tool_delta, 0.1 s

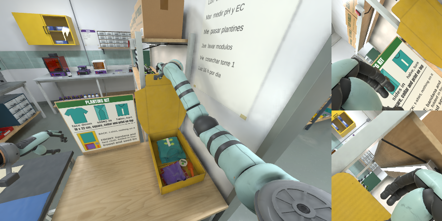R -40 172 713, -23 73 64, -24 -68 69, 36, tips 13 15 104, 18 64 105, 3 64 105. L -391 335 296, 10 87 49, -17 50 -85, 25, tips 13 -21 104, 18 -58 105, 4 -58 105. Base. Head -27 30. Camera 1534, 1 52 86, 100 -1 0

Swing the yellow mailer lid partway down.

R487514506500499501499t500500500i500500500m500500500 L500500500500500500501t500500500i500500500m500500500 B500500500
